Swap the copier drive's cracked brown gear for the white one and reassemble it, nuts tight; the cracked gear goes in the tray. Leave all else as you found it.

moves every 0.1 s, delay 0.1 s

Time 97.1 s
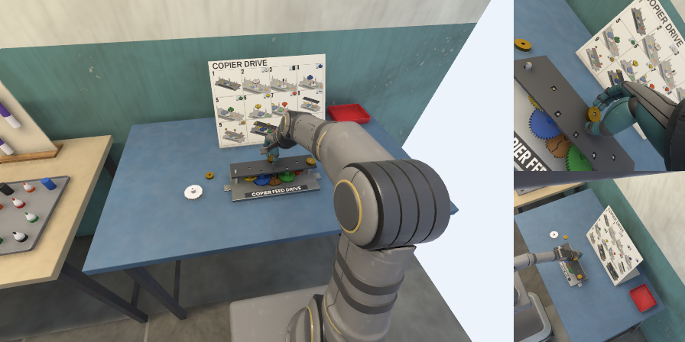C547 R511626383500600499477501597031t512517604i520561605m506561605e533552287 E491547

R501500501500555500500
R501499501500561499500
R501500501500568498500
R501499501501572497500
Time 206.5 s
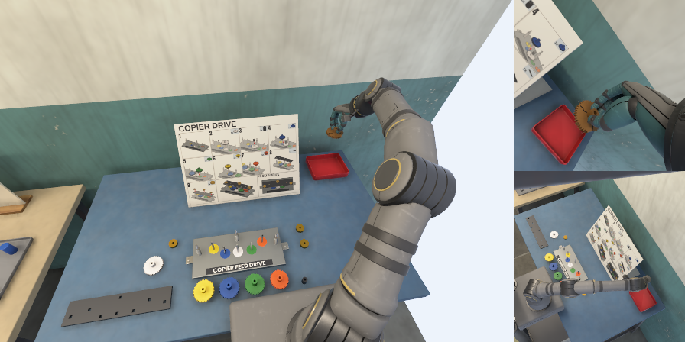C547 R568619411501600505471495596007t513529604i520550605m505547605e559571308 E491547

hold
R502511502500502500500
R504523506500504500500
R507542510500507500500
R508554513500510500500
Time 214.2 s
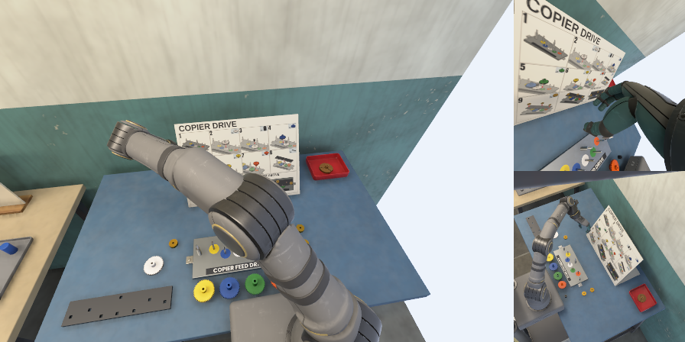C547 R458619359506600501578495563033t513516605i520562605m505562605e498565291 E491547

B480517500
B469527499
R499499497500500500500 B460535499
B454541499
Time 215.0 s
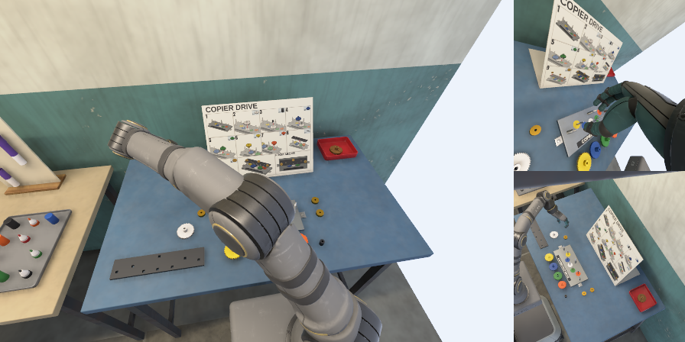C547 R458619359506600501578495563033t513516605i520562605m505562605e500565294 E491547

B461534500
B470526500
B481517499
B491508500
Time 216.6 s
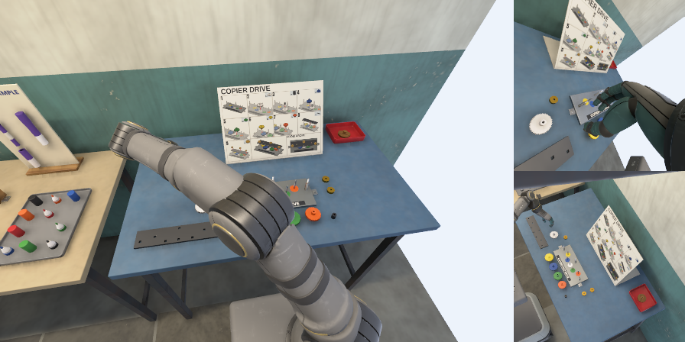C547 R458621359506600501578495563033t513516605i520562605m505562605e498564291 E491547

R501528501e500527500
R501526500e500527500
R501526500e500527500
R501526500e500527500
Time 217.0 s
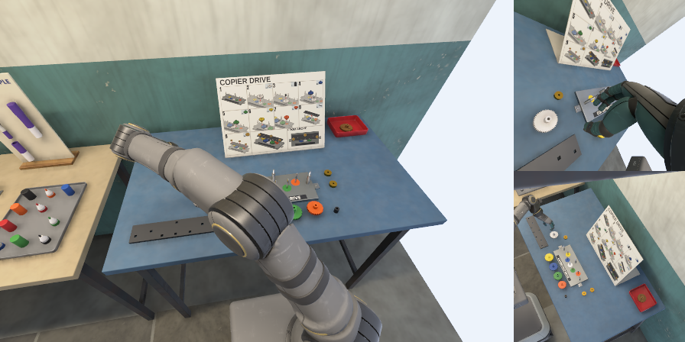C547 R458621359505600501578495563033t513516605i520562605m505562605e498564291 E491547

R501526501e500527500
R501525501e500527500
R501524501e500527500
R501521500e501526500
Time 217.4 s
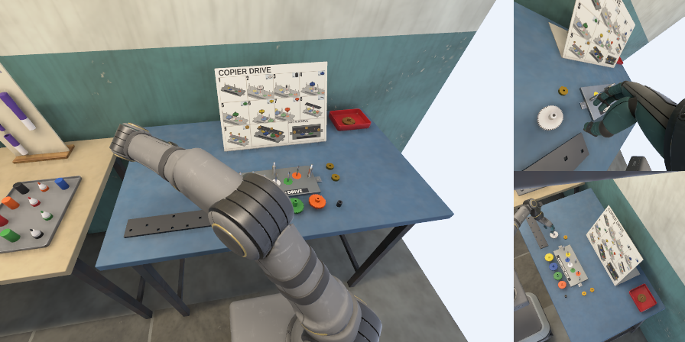C547 R458621359505600501578495563033t513516605i520562605m505562605e498564291 E491547

R501515500e501521500
hold
hold
hold
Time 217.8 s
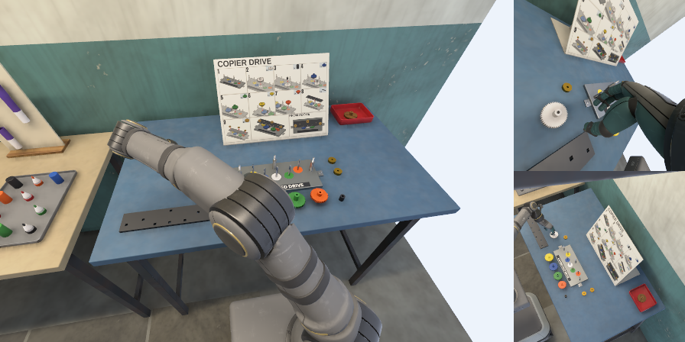C547 R458619359505600501578495563033t513516605i520562605m505562605e498565291 E491547

hold
R498508504500497500500
R494516509500492500500
R488528514500485500500
R485533518500480500500
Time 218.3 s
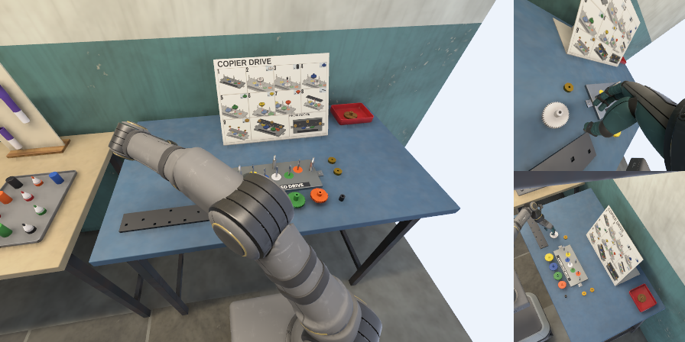C547 R457621360505600501576495565033t513516605i520562605m505562605e498566292 E491547

R486533517500481501500
R489526514500485501500
R494516508
hold
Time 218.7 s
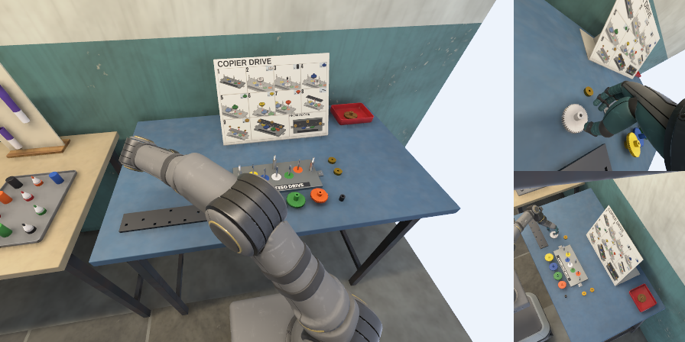C547 R453632365505600502561495579033t513516605i520562605m505562605e496568294 E491547

hold
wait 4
R502499501
hold
hold
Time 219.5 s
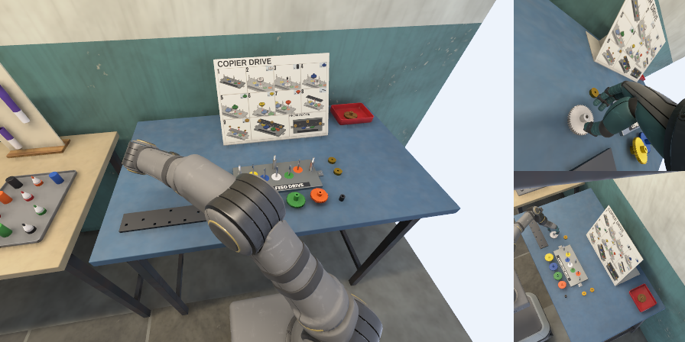C547 R452633366505600502559496581033t513516605i520562605m505562605e496569294 E491547

R502507501t500507500i500495500m500495500
R502514501
R502519501500499500500t500507500m500495500
R501517501t500506500i500495500m500495500
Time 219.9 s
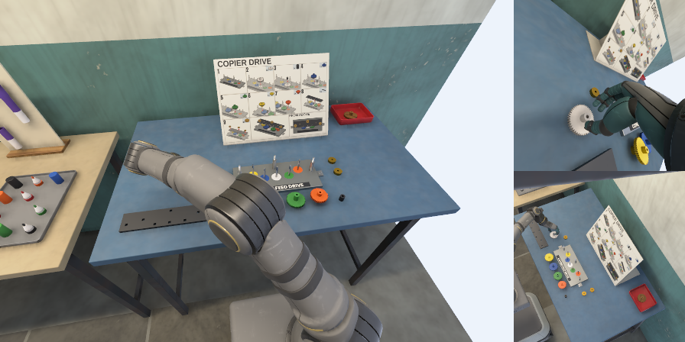C547 R452635366505600502559496581026t513521605i520559605m505559605e496569294 E491547

R501512501t500505500i500495500m500495500
R501507500500500500500t500505500i500495500m500495500
Rt500505500i500495500m500495500
Rt500505500i500495500m500495500
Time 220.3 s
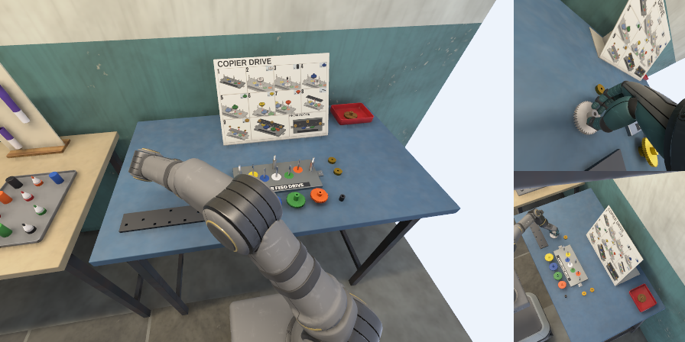C547 R452640367505600502558495581014t513527605i520553605m505553605e495570295 E491547

Rt500502500i500498500m500497500
R501500501t500505498i499498499m500499499
Rt501508496i499497498m500498498
R501498501t501508497
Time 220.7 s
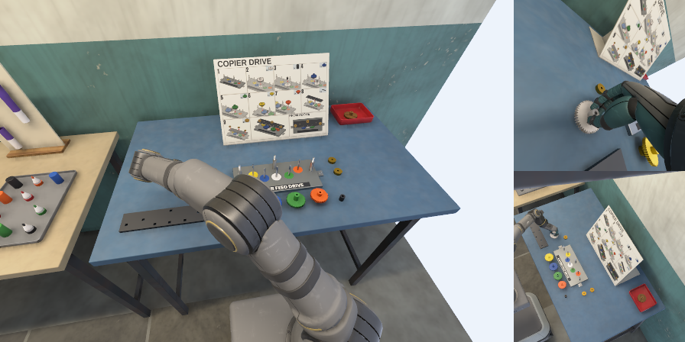C547 R452640366505600502558495581009t513529605i520551606m505550606e495570295 E491547

R501488500t501508498i499495499m500496499
R502475500
R507459501
R516451503
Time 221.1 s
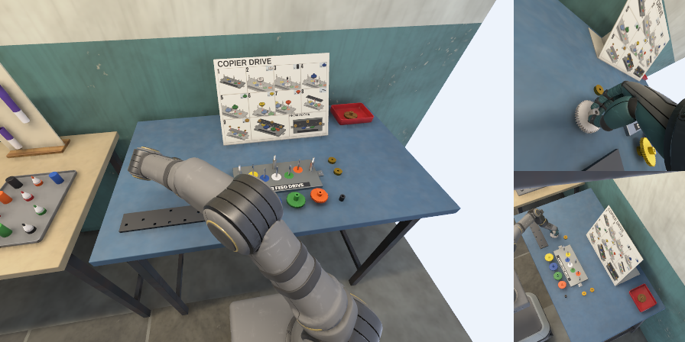C547 R452637366505600502558495581007t513530604i520551606m505549605e495569294 E491547

R533454506
R550466508
R562481510
R568491510t500509497i499494498
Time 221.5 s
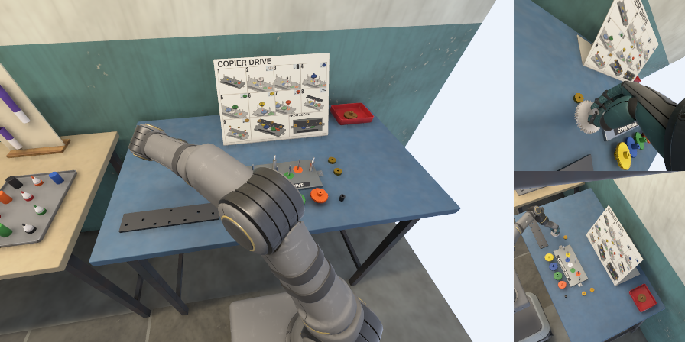C547 R461623368505600502558495581007t513530605i520551606m505549605e502563292 E491547

R569497510t500510497m500496498
R569499511t501511497i499493498
R569500511500501500500
R569500511t501511496i499494498
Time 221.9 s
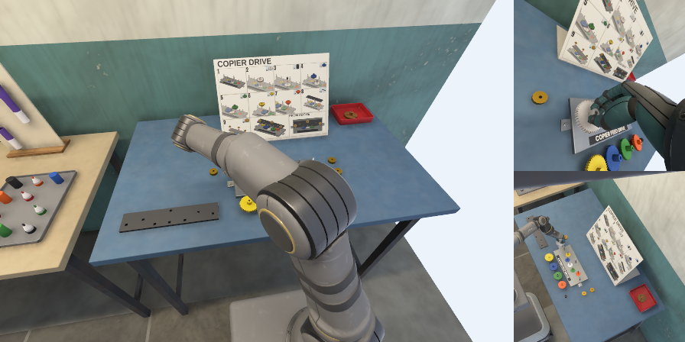C547 R483621371504600502558495581007t513531605i520550605m505549605e514555287 E491547

R568501510
R565502510
R554505508
R540507507t501509497
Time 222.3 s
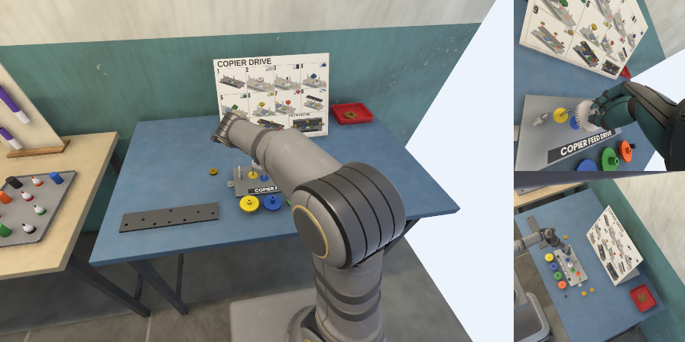C547 R505621375504600502559495581006t513531604i520551606m505549605e522552283 E491547

R523506504t500507498i499495498m500497498
hold
Rm500497499
hold
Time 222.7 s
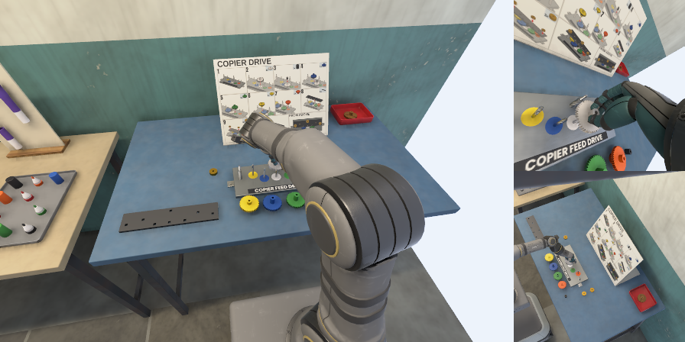C547 R515623376505600502559496581007t513530605i520550605m505549605e525552282 E491547

hold
hold
hold
hold
R500500501
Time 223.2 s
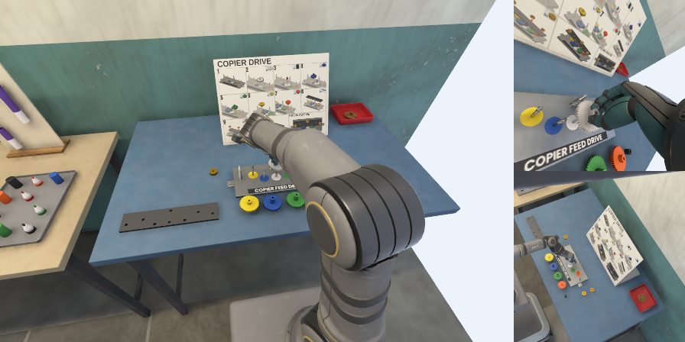C547 R515623376505600502559495581007t513530605i520550605m505549605e525552282 E491547

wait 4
R501501501
R501502501
R501504501
R501506501
R501507500
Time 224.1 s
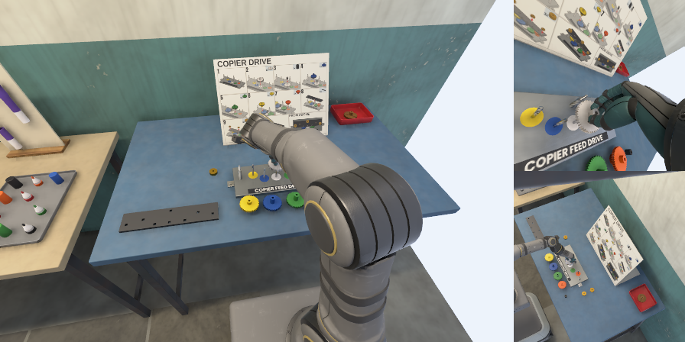C547 R515624376505600502559495581007t513530605i520550605m505549605e525552283 E491547

R501507500
R501507500
R501507500
R501507500
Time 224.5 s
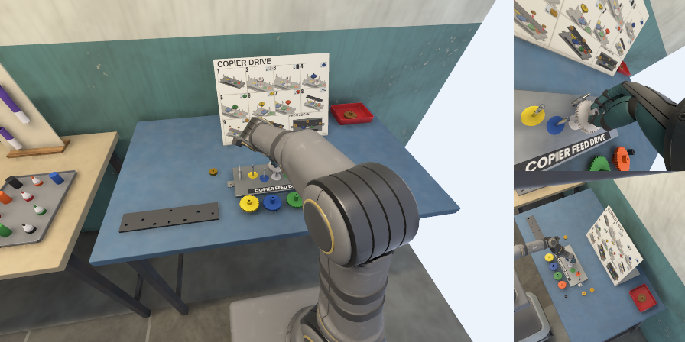C547 R515626376505600502559495581007t513530605i520550605m505549605e524552283 E491547

R500507501
R500507501
R500507501
R501507500
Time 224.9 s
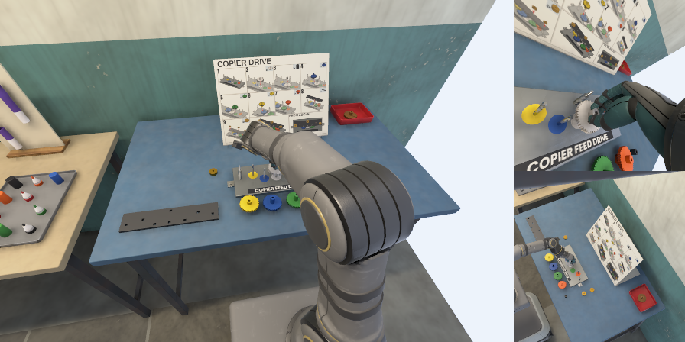C547 R515629377505600502559495581007t513530605i520550605m505549605e524552284 E491547

R501507500t502508498
R501507500
R500507500
R500507501
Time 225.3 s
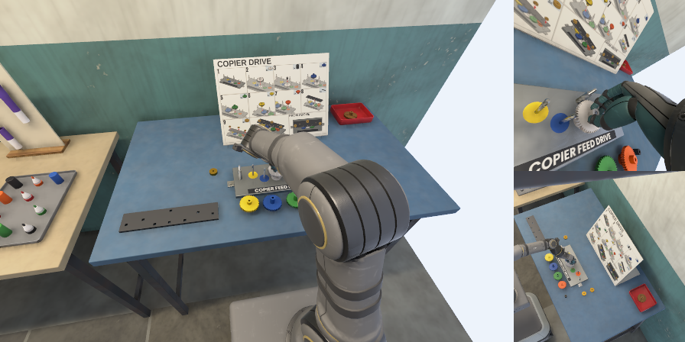C547 R515631376505600502559495581007t513530605i520550605m505549605e523553285 E491547

R500507501
R501507501
R501507500
R501507500
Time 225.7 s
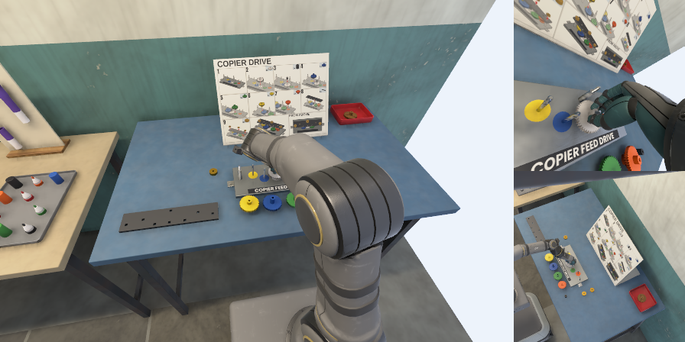C547 R515633377505600502559495581007t513530605i520550605m505549605e522553286 E491547

R500507500
R500507501
R500506501
R501505501
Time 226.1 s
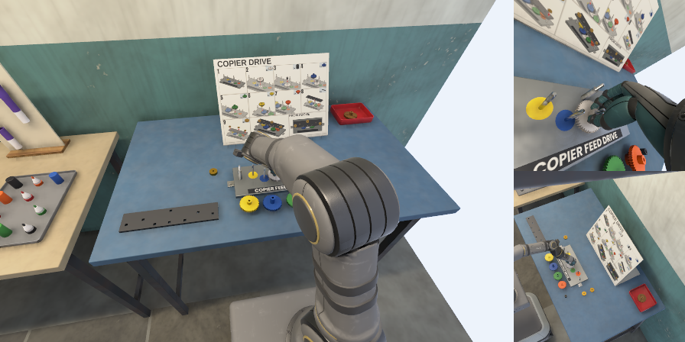C547 R515636376505600502559495581007t513530605i520550605m505549605e522553287 E491547

R501504500
hold
hold
hold
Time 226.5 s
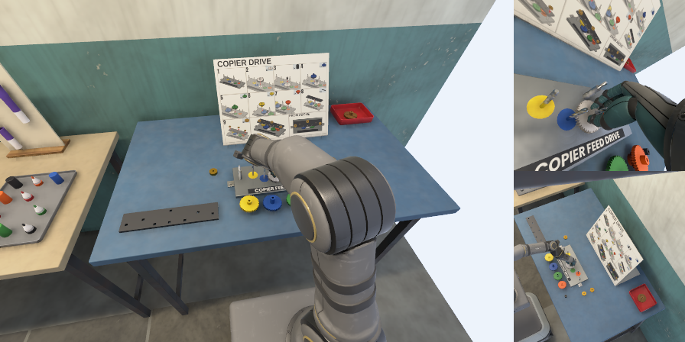C547 R515637376505600502559495581007t513530605i520550605m505549605e521554287 E491547

R500500501499498500500t500506498i499497499m500498499
R500500501499497500500t500502500i500499500m500499500
R500500501500497500500t500499500i500501500m500501500
Rt500499500i500501500
R501499500500499500500t500498500i500502500m500502500
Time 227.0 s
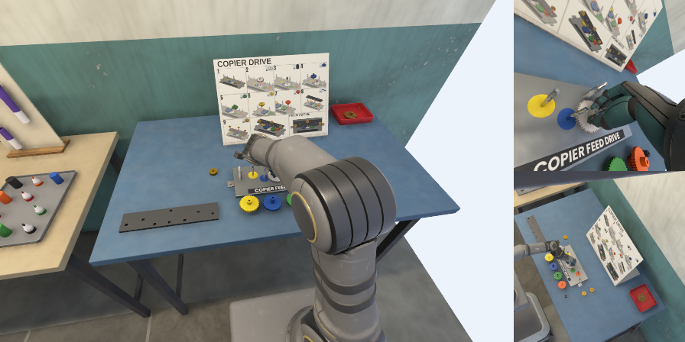C547 R515637377505600502557496582009t513529605i520551605m505549605e522554287 E491547

R501497500t500498500i500503500m500503500
R501488500t500493500i500506500m500506500
R501476500500499500500t500489500i500511500m500511500
R502460500500493500500t500490499i500508500
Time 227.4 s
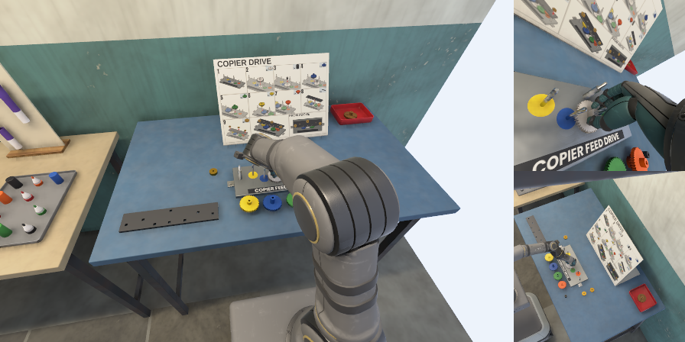C547 R515636376505600502556496583015t513526605i520555605m505553605e522553286 E491547

R505451498500486500500i500504500
R520458492500474500500
R536473485500467501500
R551491479500466500500
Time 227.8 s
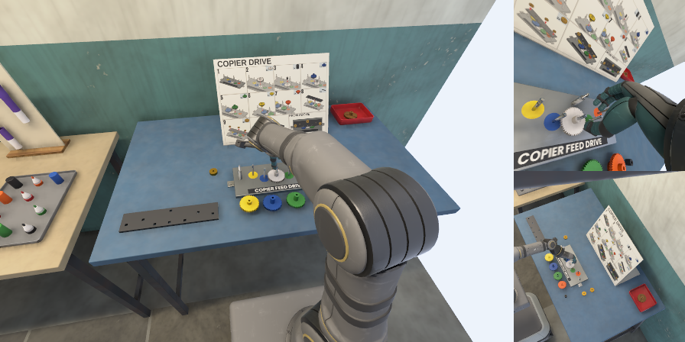C547 R517623376504600502545496589033t513517604i520562605m505562605e528551279 E491547

R558502477501472500500
R561508476501483500500
R562510475
R562512475
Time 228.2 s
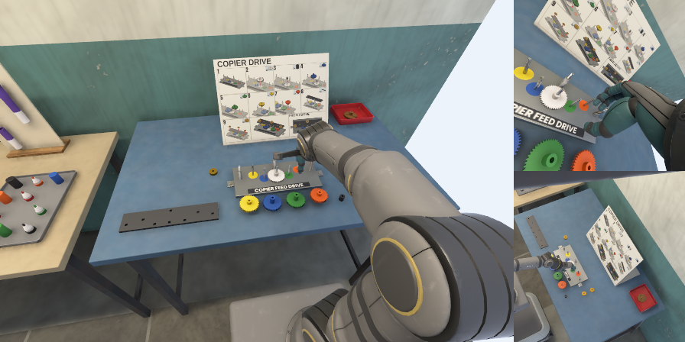C547 R534621369503600504513495599033t513517604i520562605m505562605e538549267 E491547

R560514475499499499500
R557518477
R552523479
R539525485
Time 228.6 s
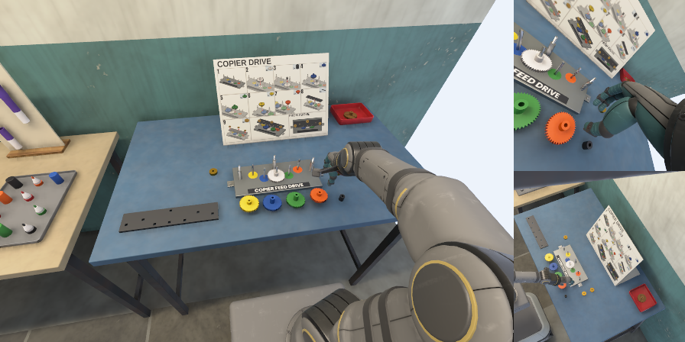C547 R554626360502600505511495599033t513517604i520562605m505562605e544550260 E491547

R525525491
R512517496
hold
R501503500
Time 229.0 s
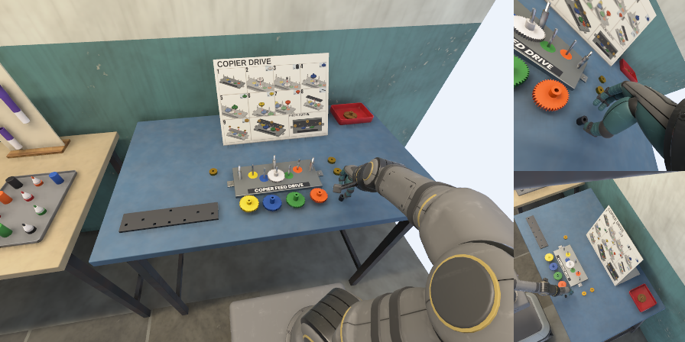C547 R564633356503600504511496599033t513517604i520562605m505562605e547551260 E491547

hold
hold
hold
R499507500t500501500i500498500m500498500
R499514500t500504500
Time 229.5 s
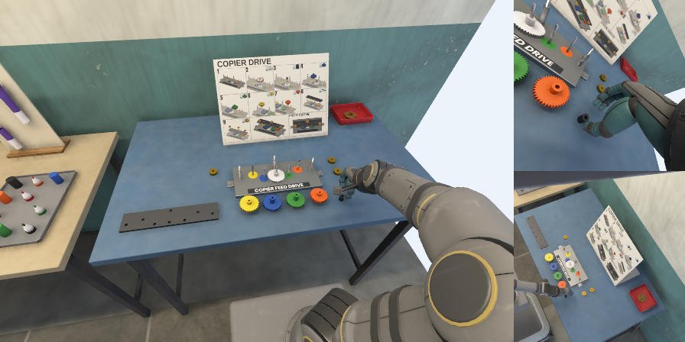C547 R565634356503600504511496599033t513517604i520562605m505562605e547551261 E491547

R499519500t500502500i500498500m500498500
R499518501
R500513501t500505499i499497499m500497499
R500508501t500499500i500499500m500499500
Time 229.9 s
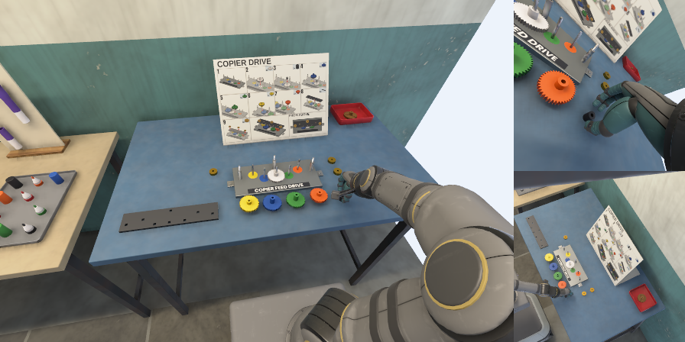C547 R564639356503600504511496599029t513519604i520560605m505560605e547551264 E491547

Rt500503500i500498500m500498500
Rt500500501i500500501
Rt500502500i500499500
Rt500499500
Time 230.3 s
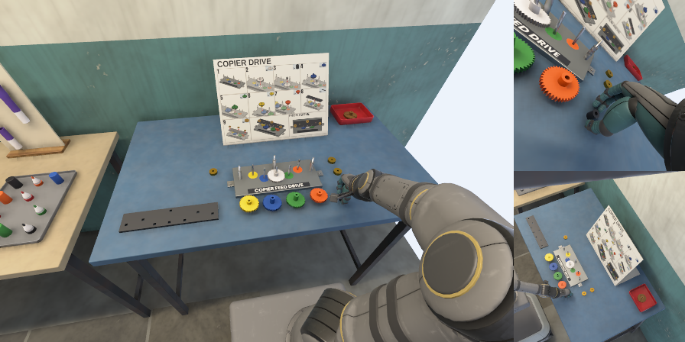C547 R564641356503600504511496599025t513521604i520558606m505558605e548551265 E491547

R500500500
hold
Ri500501500
hold
R500500501t500504500i500496500m500495500
hold
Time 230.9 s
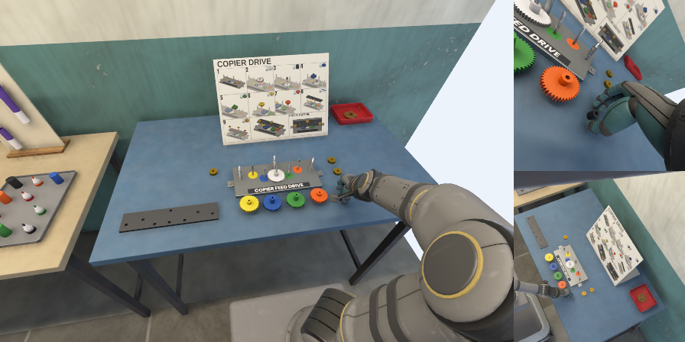C547 R564641355503600504511496599025t513520604i520558605m505558605e548551265 E491547

R500501501i500495500m500495500
Rt500504500i500495500m500495500
Ri500495500m500495500
Rt499503500i500495500m500495500
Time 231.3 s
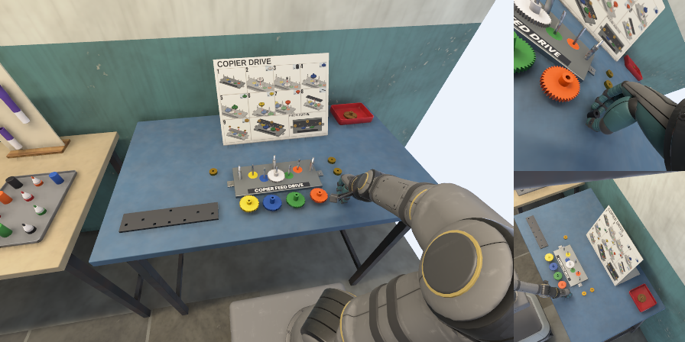C547 R564642356503600504511496599014t513525604i520552605m505551605e548551265 E491547

Rt499503500i500496500
Rt500501500i500499500m500499500
Rt501505499i499499499m500498499
Rt501509497i499497498m500496497
